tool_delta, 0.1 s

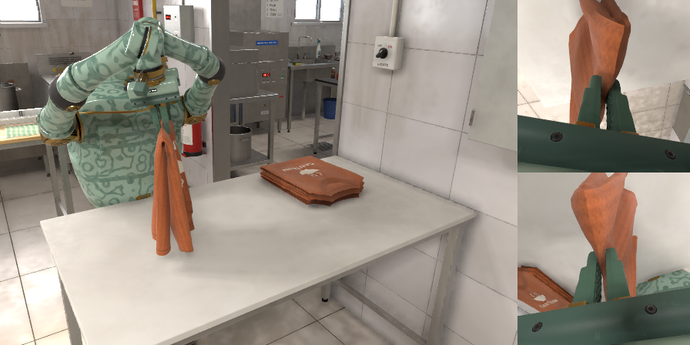R -227 276 1000, 12 98 17, -97 15 -18, 7. L -246 272 1118, 17 98 -11, 97 -14 19, 8. Base. Camera 652, 1 36 93, 100 -2 0

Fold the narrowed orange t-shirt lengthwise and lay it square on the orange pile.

R501494497506503510499 L498517500497498511499
